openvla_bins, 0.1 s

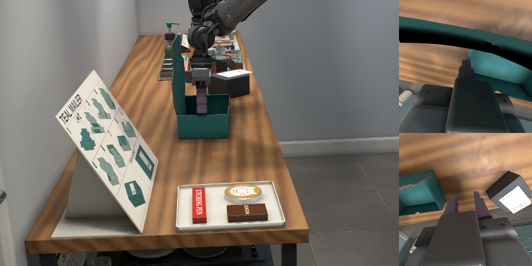R 14 -247 2135, 4 95 32, 7 -32 95, 40. L 7 -71 1825, 1 99 17, 8 -17 98, 0. Base. Camera 607, -5 -95 -32

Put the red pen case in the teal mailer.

128 128 128 128 128 128 109 127 131 109 128 128 128 0 128 128 128
